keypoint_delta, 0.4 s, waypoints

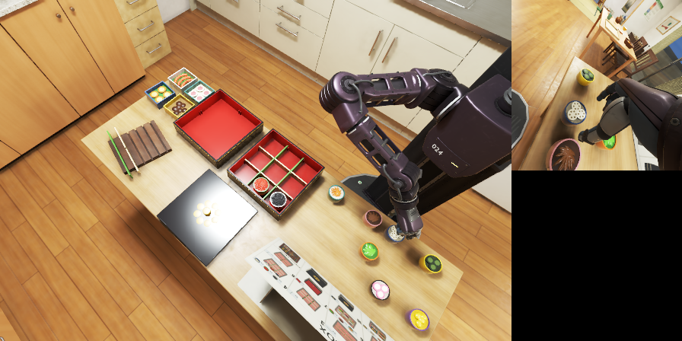R 441 782 225, 0 100 0, 51 0 -86, 43, tips 13 1 105, 12 77 105, 5 37 62, -8 34 55, -18 32 50. Base. Camera 879, 1 89 46, 100 -2 0

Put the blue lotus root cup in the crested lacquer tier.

R517519496501499495500499505t500500500i500501499m500500500r500500500l500500500 B500500500
